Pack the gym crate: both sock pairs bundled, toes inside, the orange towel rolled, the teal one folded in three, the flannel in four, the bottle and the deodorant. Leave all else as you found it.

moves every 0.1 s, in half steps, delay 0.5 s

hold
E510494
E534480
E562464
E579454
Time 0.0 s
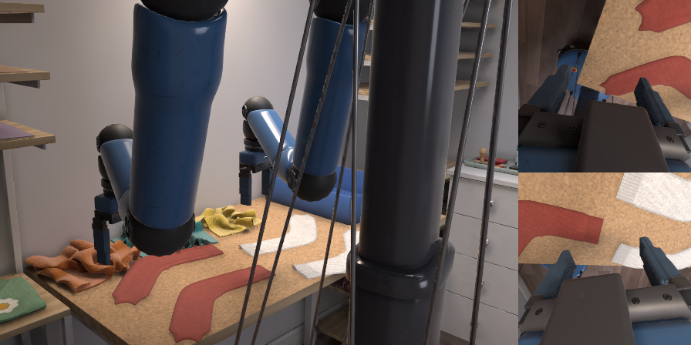C515 R500609585500600500552500585094e528575514 L432614505500600500552500585094e465570434

E575456
E551470
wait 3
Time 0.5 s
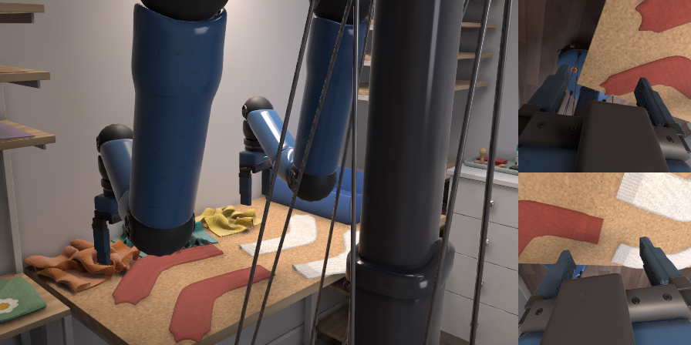C515 R500609585500600500552500585094e528575514 L432614505500600500552500585094e465570434

hold
hold
hold
E498499
E481488
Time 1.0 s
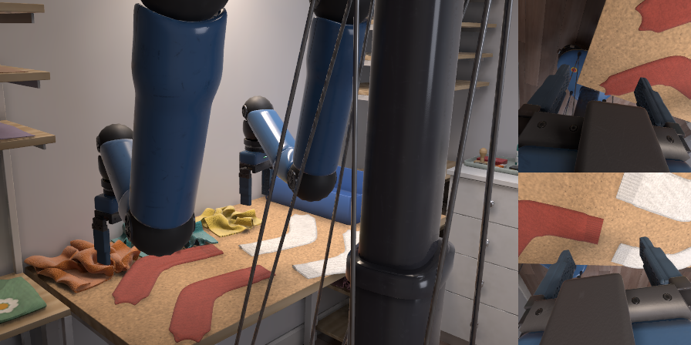C515 R500609585500600500552500585094e528575514 L432614505500600500552500585094e465570434

E452470
E420449
E398436
E393433
E409443
E441463
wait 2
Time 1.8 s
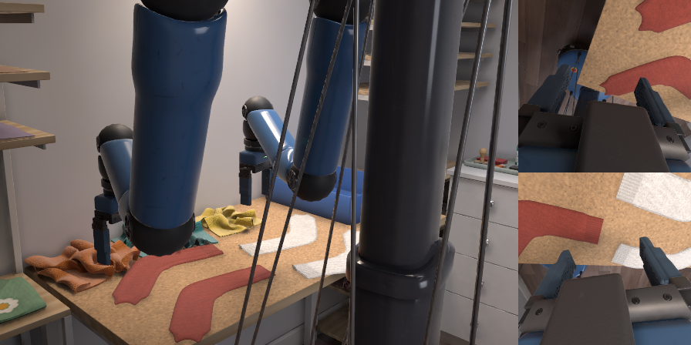C515 R500609585500600500552500585094e528575514 L432614505500600500552500585094e465570434

hold
hold
hold
hold
hold
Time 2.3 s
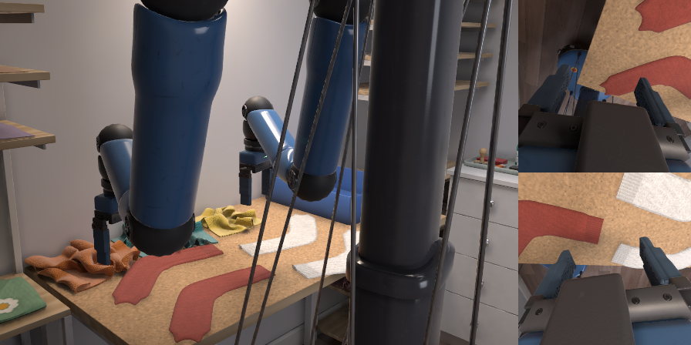C515 R500609585500600500552500585094e528575514 L432614505500600500552500585094e465570434

B500497499
B499491497
B498484494
B497478491
B496471489
R504502504 B495466487
B494461485
B494457483
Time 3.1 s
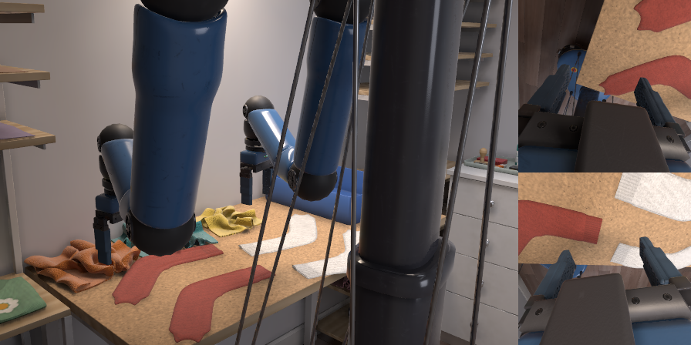C515 R501609586500600500553500585094e530575515 L433614506500600500552500585094e466570435

B494454482
B493452482
B493450481
B493449480
B493449480
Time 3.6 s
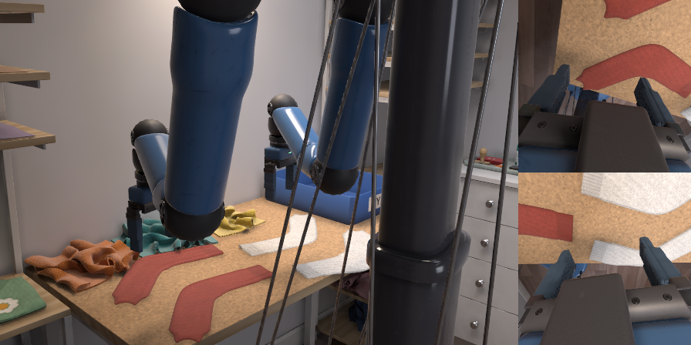C515 R519609600500600500557500582094e544575528 L447614523500600500556500583094e477570450

B492449481
B493451481
B494454482
B494459484
B494463485
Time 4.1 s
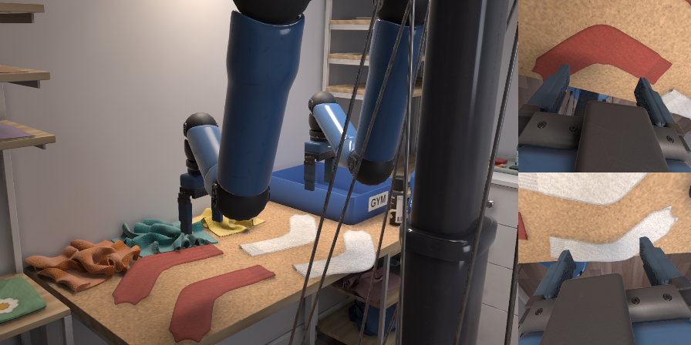C515 R548609620500600500562500578094e568575547 L471614549500600500562500578094e495570475

B496468487
B497473490
B497479492
B498485494
B499492497
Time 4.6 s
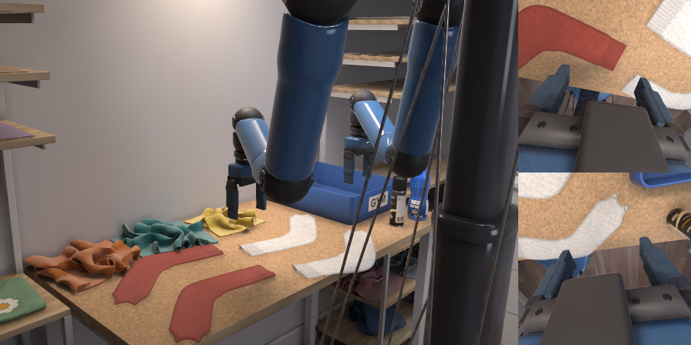C515 R579610639500600500568500574094e593575563 L497614573500600500567500574094e515570497

hold
hold
hold
hold
hold
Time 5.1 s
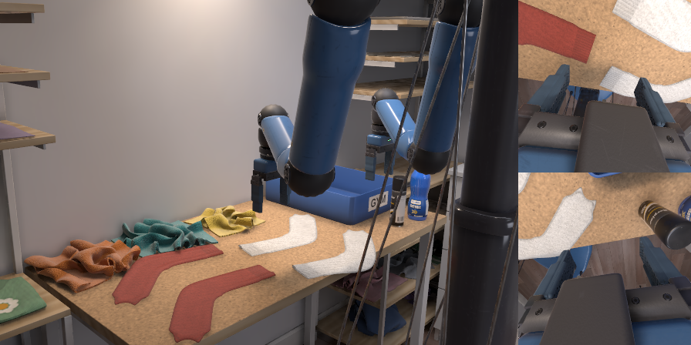C515 R595610647500600500570500571094e606575571 L511614584500600500570500571094e526570507

hold
E506503
E526513
E558529
E592547
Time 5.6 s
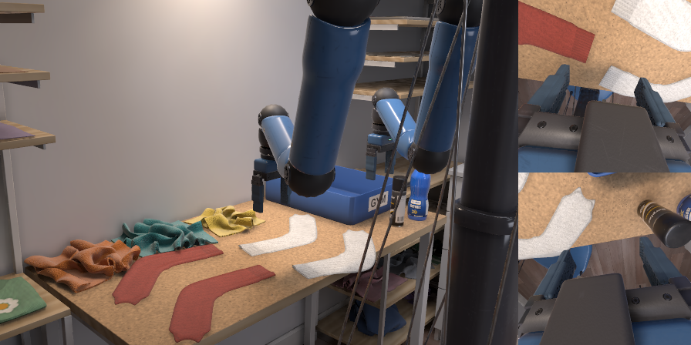C515 R595609647500600500570500571094e607575571 L510614584500600500570500571094e527570508

E619560
E633568
E633568
E618561
E591546
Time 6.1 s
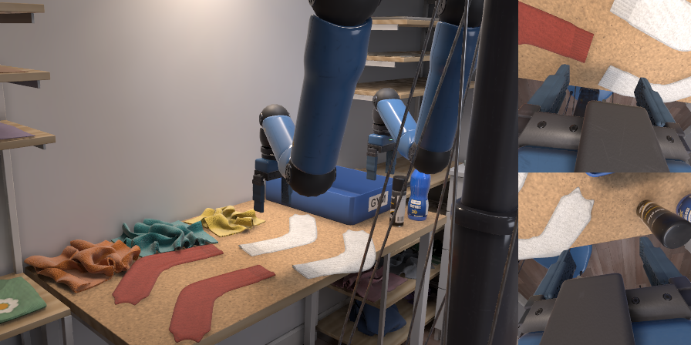C515 R596609647500600500570500571094e607575572 L511614585500600500570500571094e527570508

E555528
hold
hold
hold
hold
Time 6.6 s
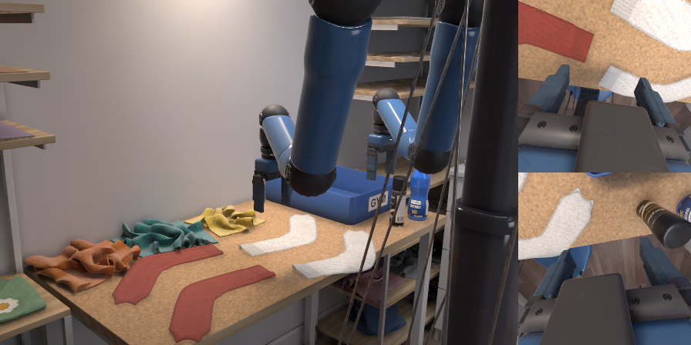C515 R596609647500600500570500571094e607575572 L511614585500600500570500571094e527570508

hold
hold
hold
B505501500
B513501498
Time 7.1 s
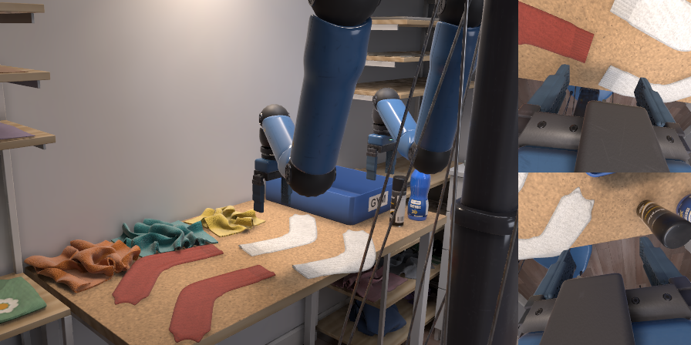C515 R595609647500600500570500571094e607575572 L511614585500600500570500571094e527570508

B521500497
B527499496
B530500496
B529500496
B525500497
B518500498
B510500499
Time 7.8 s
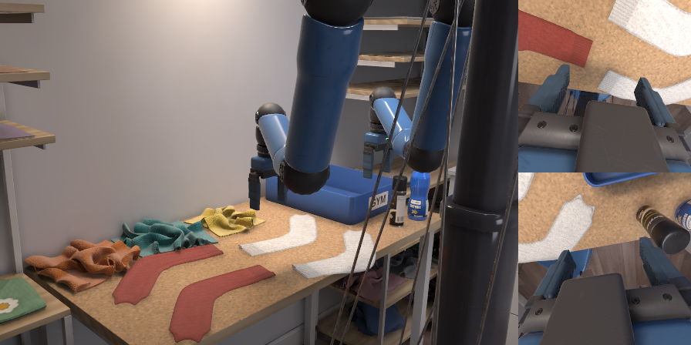C515 R592609651500600500571500571094e604575575 L507614589500600500571500571094e523570511

hold
hold
hold
hold
hold
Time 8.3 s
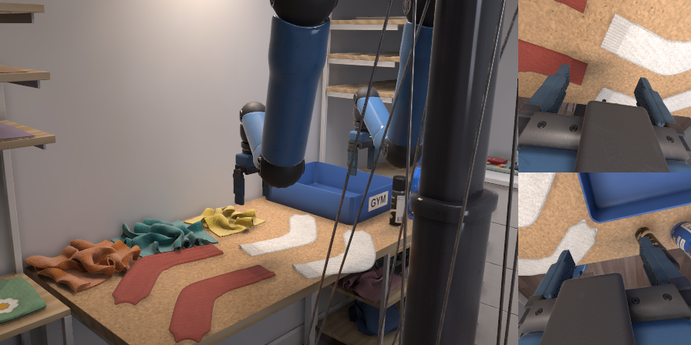C515 R584610661500600500572500570094e594575585 L498615600500600499571500570094e513570523

hold
R481502492 L488502493500496500500 B500500500
R463504482500502500496 L477502481500494500496
R440504472500504500500 L464502471500490500500
R424506464500504500493 L454504462500486500493
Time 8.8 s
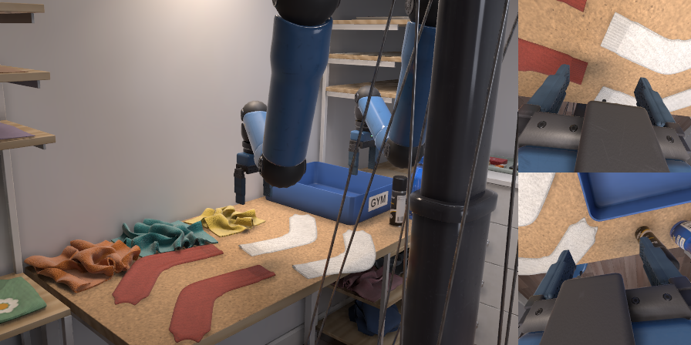C515 R584609661500600500572500570094e594575585 L499614600500600500571500570094e513570523

R415508462500504500500 L446504461500486500500
R415508465500504500497 L448506463500486500497
R415508465 L448506465500484500500
R417510463499504502497 L449506464500484500497
R418510461 L449504461499486502500
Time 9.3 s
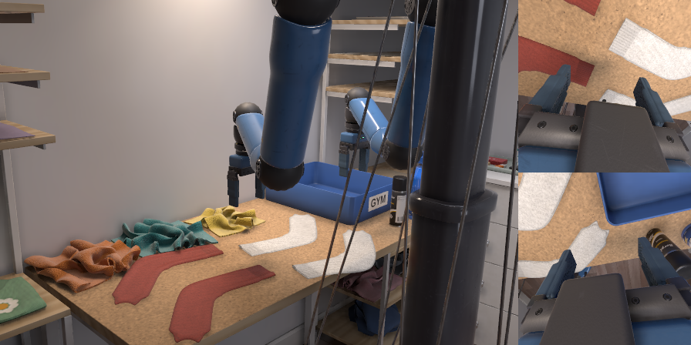C515 R574610657500600500573500568087e593575583 L492615595500600500567500574087e512571520

R417508463500504503497 L449504461499486502497
R417506463502504501500 L449506461500486500500
R417508463500504500497 L448506463500486500497
R415508465499504502500 L448504463500486500500
R415508465499504502497 L448504463499484502497
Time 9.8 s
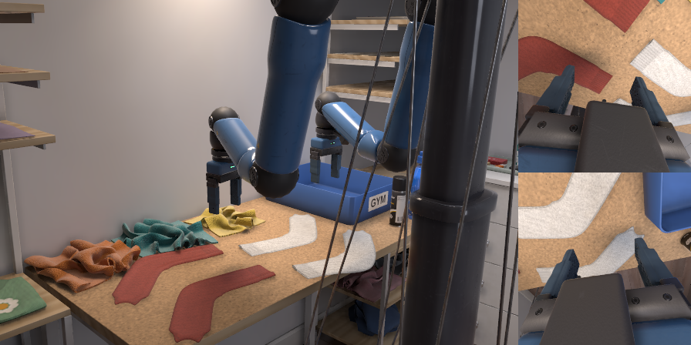C515 R551613646501600500576500566081e589575579 L478617585501600500556500583081e509573514

R417508463499504502500 L448504463499484502500
R417508463499504502497 L449504461500486500497
R417508463500504500500 L449506461502486501500
R417508463500504500497 L448506463500486500497
R417508463500504503500 L448506463499486502500
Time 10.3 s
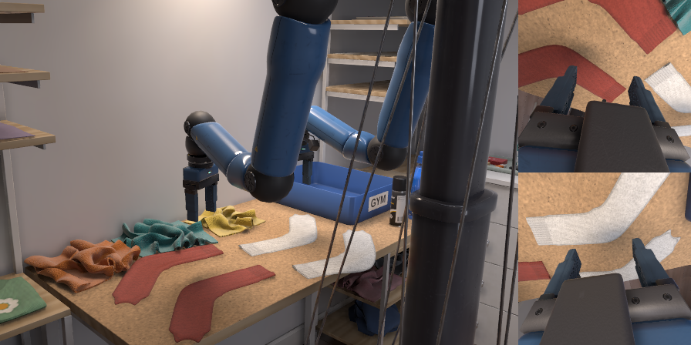C515 R528615636501600500578500563072e582575580 L464618575501600500544500590072e507574509

R415508465500504503497 L448504463499484502497
R417508463499504502500 L449504464500484500500
R417506463500504500497 L449504464500486500497
R417506463500504500500 L449506461500486500500
R417506463 L449504461499486502500
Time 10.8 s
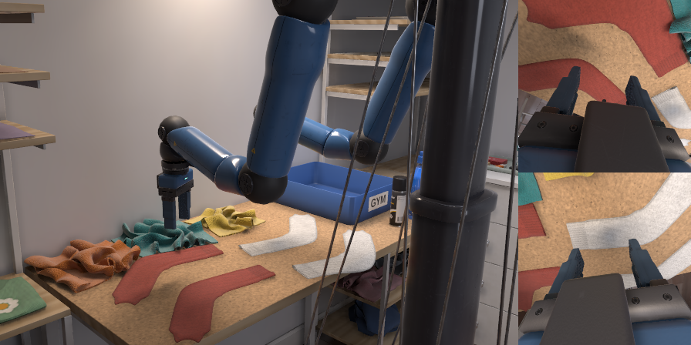C515 R505618626501600500580499559066e571572582 L449620564501600500531500595066e503574507

R417508463499504502500 L449504461499486502500
R420508466500504503496 L449504464502486501496
R435506473 L460504470500488500500
R454502481500502500500 L472502480500492500500
R478500489 L488500490499496502500
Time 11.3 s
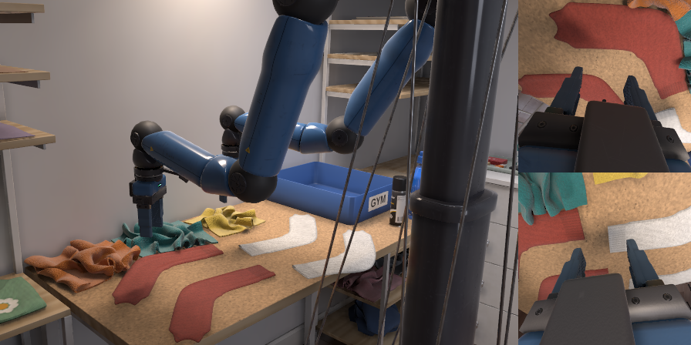C515 R482620616501600500583499556060e555565583 L435621554501600500517500599060e498573506

L498500496499498502500
L502498501
R502498501 L502498501
hold
hold
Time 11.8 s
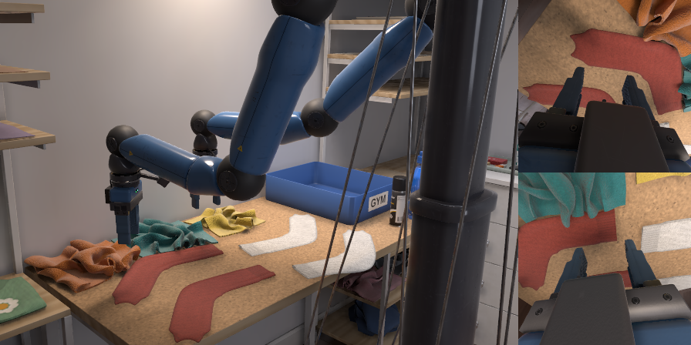C515 R464622608501600500584499554056e540554583 L424622546501600500507500600056e492572505

R498504499 L500504500
R500516500e503518500 L500516500e500516500
R500530500e503536500 L501530498e500534500
R502544501e503546500 L501544498e501544498
R500552500e500542500 L500552500e501544498
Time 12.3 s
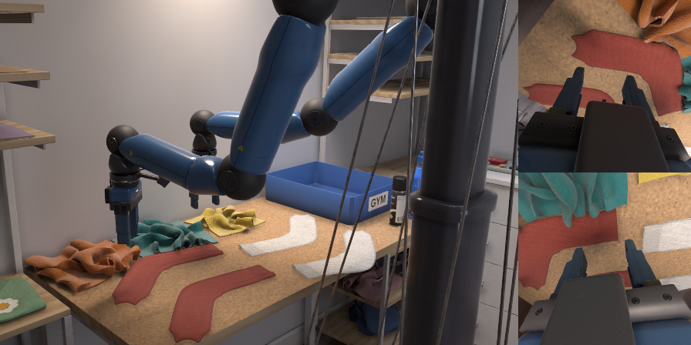C515 R464622608500600500584500554056e539554583 L424622546500600500506500600056e492571505

R500550500e500542500 L500550500e500542500
R498544499e500542500 L500544500e500542500
R500542500e501544498 L500540500e500542500
R500540500e503544500 L500540500e500542500
R500532500e503544500 L500534500e500542500
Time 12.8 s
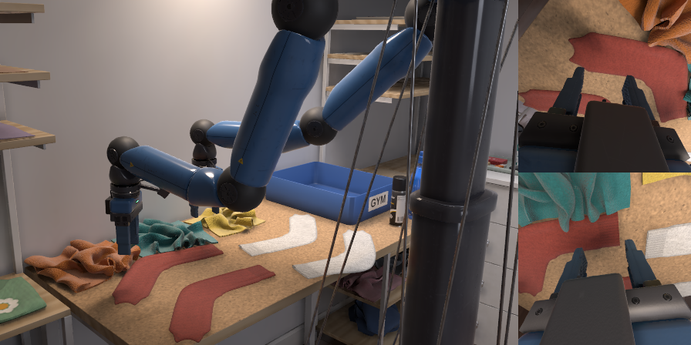C515 R464630608500600500584500554056e539560583 L424630546500600500506500600056e492578505

R500520500e503536500 L500520500e500532500
hold
hold
hold
hold
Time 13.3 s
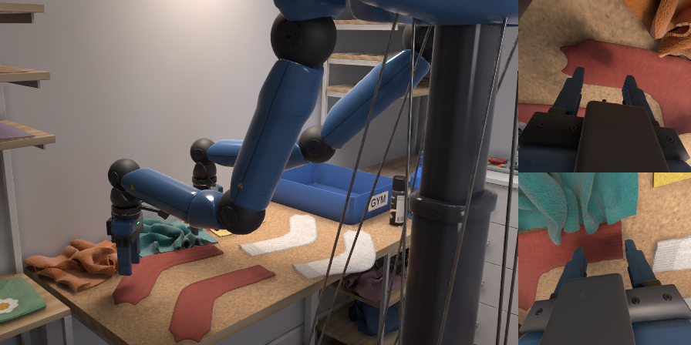C515 R464643608500600500584500554056e539571583 L424643546500600500506500600056e493589505

hold
R500506497 L503506497
R501514493 L504514493
R502520488499502502500 L504522485
R500526487 L505526481
